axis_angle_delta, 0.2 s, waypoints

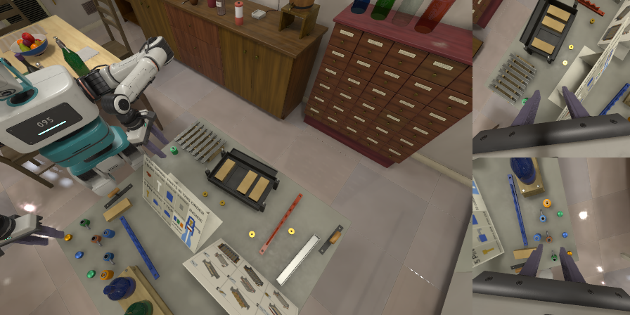R 453 -214 251, -1 -1 -100, -24 -97 1, 44. L 425 288 312, 13 17 -98, 79 -62 0, 58. Base. Camera 983 265 986, -42 29 -86, 63 78 -5

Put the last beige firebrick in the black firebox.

right position: 2.8 3.4 -2.6; rotation: 0.07 -0.12 0.99 3.9
left position: 0.0 0.0 0.0; rotation: -0.91 0.41 -0.06 0.1
base: 0.0 0.0 0.0
